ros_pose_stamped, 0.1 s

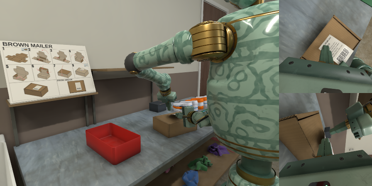R 424 36 121, 98 -4 -17, 17 1 99, 0. L 512 35 140, 20 -38 -90, -88 -48 0, 0. Base. Camera -324 652 422, 89 -43 -17, -44 -90 -2
right_pose: {position: {x: 0.4244, y: 0.0358, z: 0.1206}, orientation: {x: 0.547, y: 0.535, z: 0.440, w: 0.470}}
right_gripper: {position: 0.0000}
left_pose: {position: {x: 0.5118, y: 0.0346, z: 0.1401}, orientation: {x: 0.838, y: -0.499, z: 0.189, w: 0.113}}
left_gripper: {position: 0.0000}
base: {forward: 0.0000, left: 0.0000, turn_left: 0.000}

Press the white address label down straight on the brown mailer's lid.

right_pose: {position: {x: 0.4249, y: 0.0358, z: 0.1092}, orientation: {x: 0.550, y: 0.537, z: 0.438, w: 0.467}}
right_gripper: {position: 0.0003}
left_pose: {position: {x: 0.5130, y: 0.0159, z: 0.1248}, orientation: {x: 0.838, y: -0.499, z: 0.190, w: 0.113}}
base: {forward: -0.0001, left: -0.0001, turn_left: 0.000}
